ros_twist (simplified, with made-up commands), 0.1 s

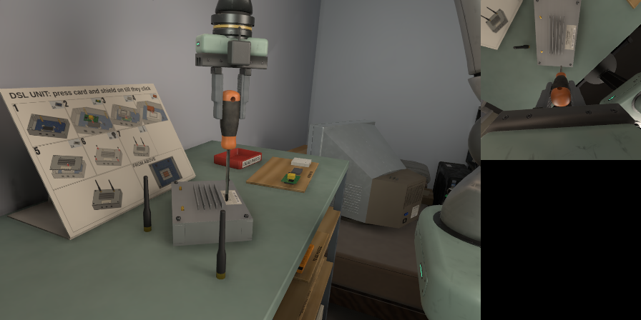R 477 151 248, 0 0 -100, -70 -72 0, 31. Base. Camera 228 651 322, 39 -88 -28, -91 -42 4

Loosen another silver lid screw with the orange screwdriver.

twist: {linear: {x: -0.047, y: -0.042, z: -0.002}, angular: {x: 0.00, y: 0.00, z: -1.99}}
gripper: {position: 0.022}
cmd_vel: {linear: {x: 0.000, y: 0.000}, angular: {z: 0.00}}
